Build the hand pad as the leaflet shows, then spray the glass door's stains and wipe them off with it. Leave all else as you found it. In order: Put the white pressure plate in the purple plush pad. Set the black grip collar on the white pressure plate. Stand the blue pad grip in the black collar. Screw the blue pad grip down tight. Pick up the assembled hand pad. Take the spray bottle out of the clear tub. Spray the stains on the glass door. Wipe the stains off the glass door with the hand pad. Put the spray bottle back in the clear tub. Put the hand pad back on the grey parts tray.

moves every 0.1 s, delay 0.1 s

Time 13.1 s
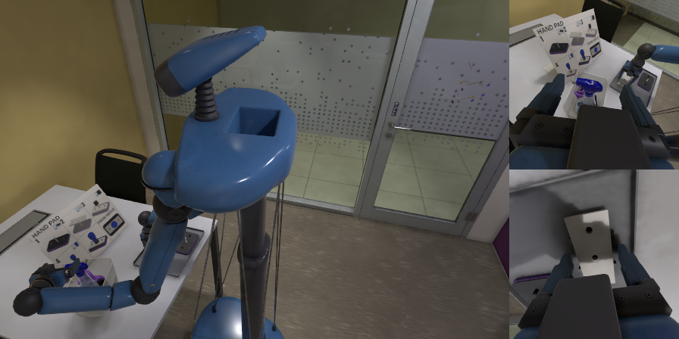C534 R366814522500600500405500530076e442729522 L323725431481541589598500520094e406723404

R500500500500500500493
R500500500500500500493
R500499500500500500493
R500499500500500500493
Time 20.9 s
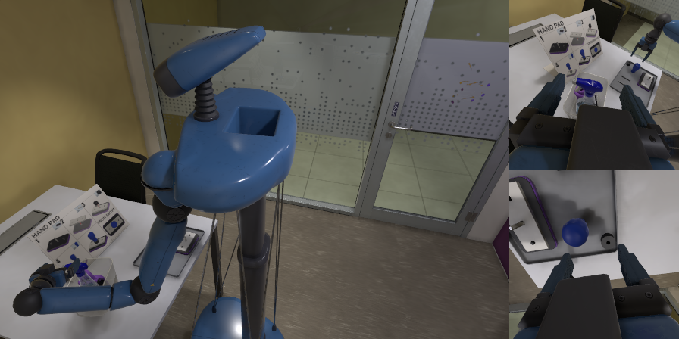C534 R372795565500600500404500527076e443729529 L323725431481541589598500520094e406723404

R488529511
R496525504500500500500
R500516500
R500507499
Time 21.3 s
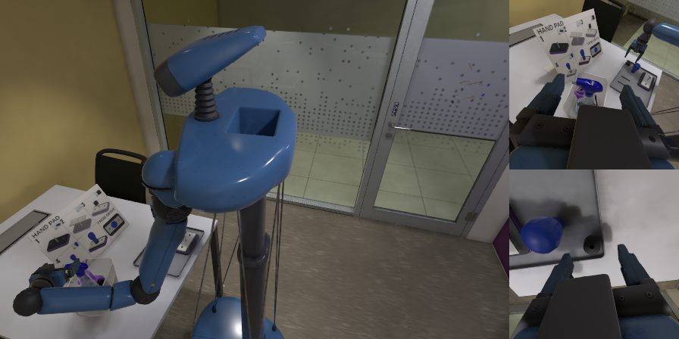C534 R369805568501600500404501527076e437727532 L323725431481541589598500520094e406723404

hold
hold
hold
hold
R503512499500500500493
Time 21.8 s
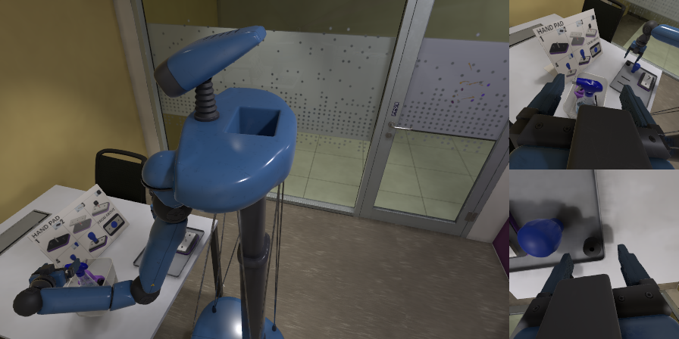C534 R369806568500600500404500527076e437727532 L323725431481541589598500520094e406723404

R504524499
R503524499
R501517500500500500493
R501508500
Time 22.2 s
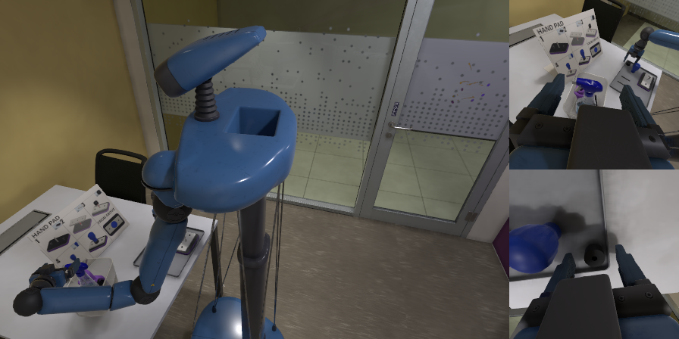C534 R370815568501600500404500527062e435727533 L323725431481541589598500520094e406723404

R500502500500500501492
hold
hold
R500499500
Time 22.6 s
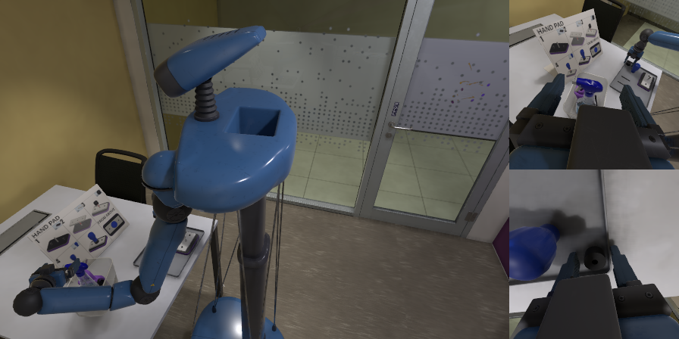C534 R370816568500600500404500527054e436727533 L323725431481541589598500520094e406723404

hold
hold
R500499500
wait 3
R500500500500500500493
hold
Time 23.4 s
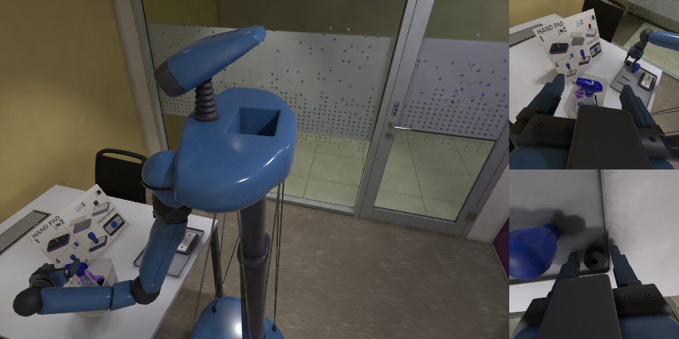C534 R370816568500600500404500527054e436727533 L323725431481541589598500520094e406723404

hold
hold
R501499500500500500493
hold
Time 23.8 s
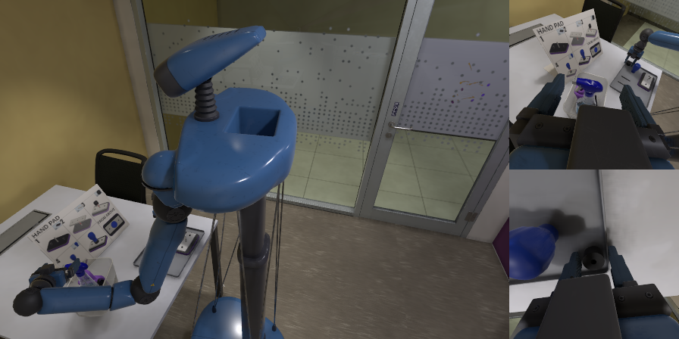C534 R370816568500600500404500527041e436727533 L323725431481541589598500520094e406723404

R501500500500500500493
hold
R501500500500499499493
hold
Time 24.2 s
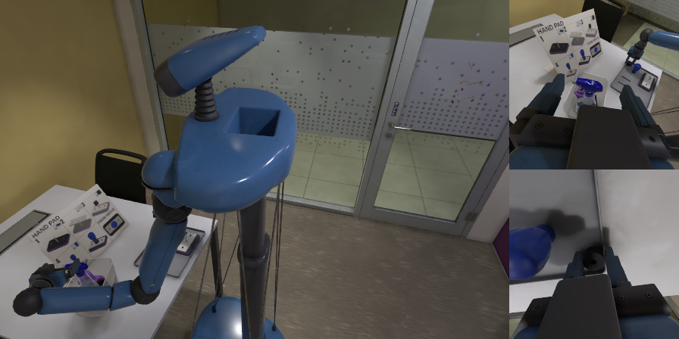C534 R370815568500600500404500527036e435727533 L323725431481541589598500520094e406723404

R501500500500499500493
hold
hold
hold
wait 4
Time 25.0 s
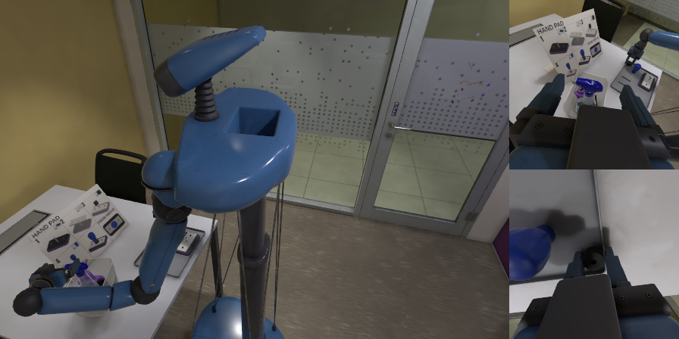C534 R370815568500600500404500528036e436727533 L323725431481541589598500520094e406723404

hold
hold
hold
hold
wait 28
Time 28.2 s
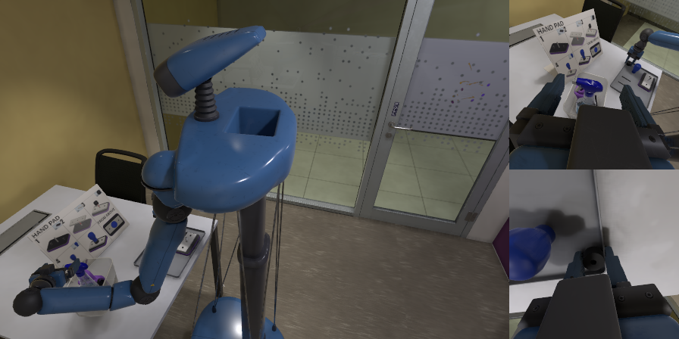C534 R370815568500600500404499528036e436727533 L323725431481541589598500520094e406723404

R501493499
R502481499
R506467495
R515457488500497500504
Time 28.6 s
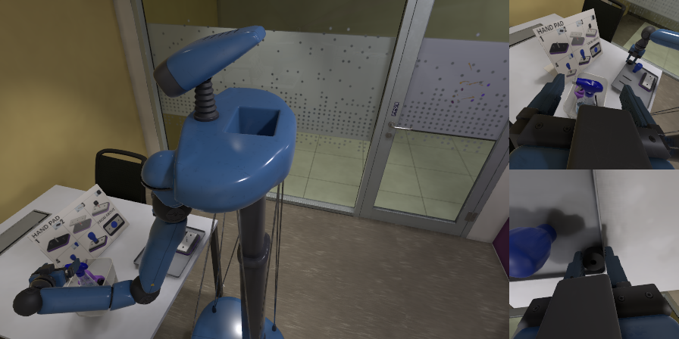C534 R371808567499600500404499528036e440728531 L322725431481541589598500520094e406723404

R528461477500495499500
R540475467500494499500
R548489459499493498500
R554499454498491497500
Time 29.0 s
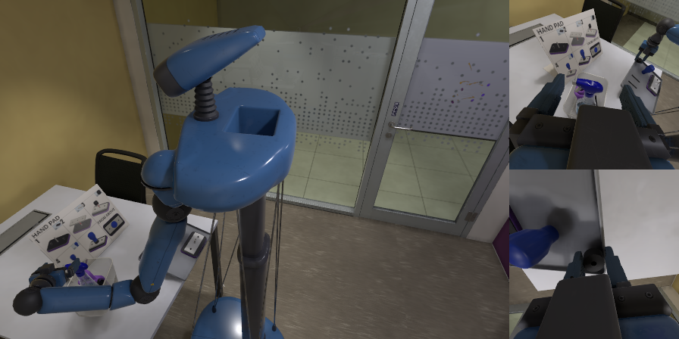C534 R383796556499600501403499523035e453730524 L322725431482541589598500520094e406723404

R547499460500493499504
R543501464500495500500
R532505474499496500500
R517512487
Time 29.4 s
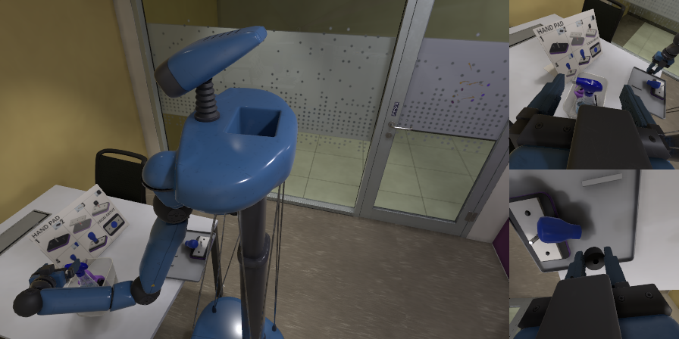C534 R404796538500600501401500512033e480727515 L323725430481541589598500520094e406723404

R506513495
hold
hold
hold
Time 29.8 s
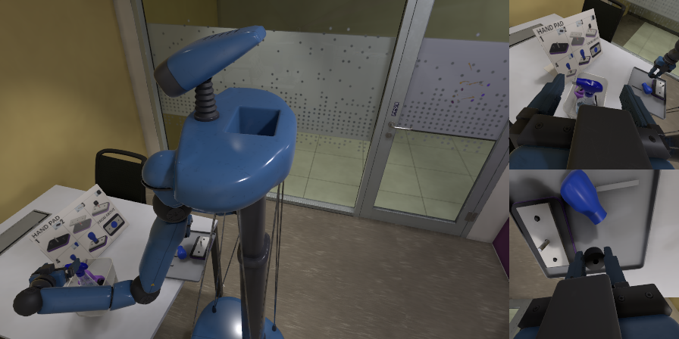C534 R405800537500600500401500512033e481727515 L323725431481541589598500520094e406723404

hold
hold
hold
hold
R502498499501503503500 L509506505499499495460
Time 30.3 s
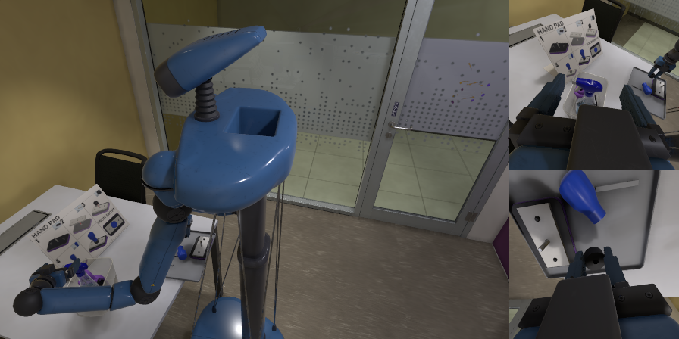C534 R405800537500600500401500512033e481727515 L323725431481541589598500520094e406723404

R504497497502507507500 L521513511498498490460
R507496495502510510500 L533520517496497485460
R508495495502511512500 L542525521494497481500
R506495496502508510500 L548529524493496479460
